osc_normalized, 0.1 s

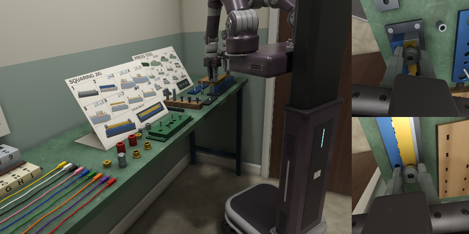R 559 -177 914, -1 1 -100, 87 49 0, 26. L 437 43 914, -1 -1 -100, 99 15 -1, 25. Base. Camera -694 923 1263, 82 -44 -37, -50 -86 -8

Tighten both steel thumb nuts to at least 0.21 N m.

[0.000, 0.000, 0.000, 0.002, 0.006, -0.345, 0.78, 0.000, 0.000, 0.000, 0.004, -0.011, -0.358, 0.78, 0.000, 0.000, 0.000]
